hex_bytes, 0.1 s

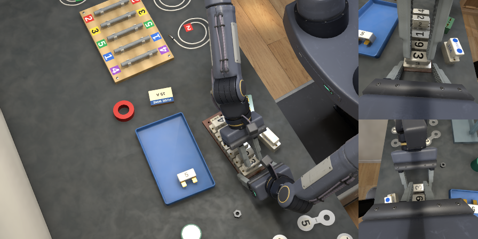R 148 1491 643, 30 81 -50, -85 0 -52, 26. L 156 1557 636, -37 69 62, 85 0 52, 75. Camera 1575, -3 89 46, 100 3 0

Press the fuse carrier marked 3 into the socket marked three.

7DD80482E800800800C3D800800800800800800699
